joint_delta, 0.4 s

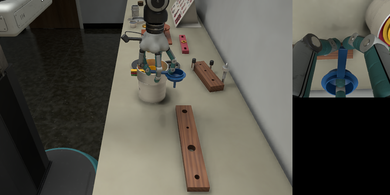R joints -2 44 109 -2 30 -29, 546 11 963, -4 -2 -100, 84 53 -4, 72, tips 0 -15 146, 16 -5 147, 32 44 146, -38 49 147, -53 -17 146. Torso joints 860. Base. Camera 526 -740 1413, 0 80 -61, 100 0 0

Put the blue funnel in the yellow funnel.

R393448571502486592486t500503499i489506493m500501500r512485499l499500500 B500500500
